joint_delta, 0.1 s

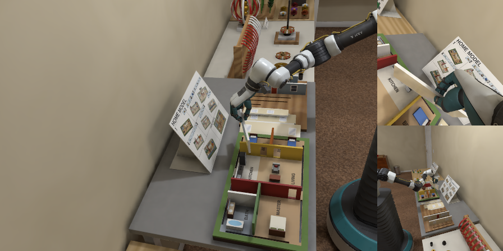R joints 15 56 79 32 -75 47, 440 -645 215, -2 9 -100, 59 -81 -8, 3, tips 15 37 124, 22 55 125, 6 54 124, -10 40 60, -21 39 55. Torso joints 449. Base. Camera 1438 -186 1078, -63 -47 -62, -51 85 -12

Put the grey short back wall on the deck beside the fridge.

R515471489401487587497t502521492i498489495m498491495r500500500l501500501 B500500500
